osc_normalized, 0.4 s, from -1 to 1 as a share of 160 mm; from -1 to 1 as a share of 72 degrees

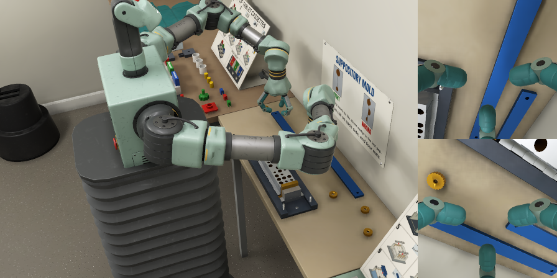R 524 -85 97, 0 0 -100, 0 100 0, 45, tips 0 -31 133, 26 15 132, -26 15 133. L 519 223 97, 0 0 -100, 69 72 0, 45, tips 0 31 133, 26 -15 132, -26 -15 132. Base. Camera -49 -1193 1164, 16 78 -61, 96 -28 -10

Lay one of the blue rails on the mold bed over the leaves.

[0.115, 0.251, -0.032, -0.003, 0.004, 0.007, 0.36, 0.000, 0.000, 0.000, 0.000, 0.000, 0.000, 0.000, 0.000, 0.000, 0.106, 0.387, -0.038, -0.002, -0.002, 0.327, 0.37, 0.000, 0.000, 0.000, 0.000, 0.000, 0.000, 0.000, 0.000, 0.000, 0.000, 0.000, 0.000]
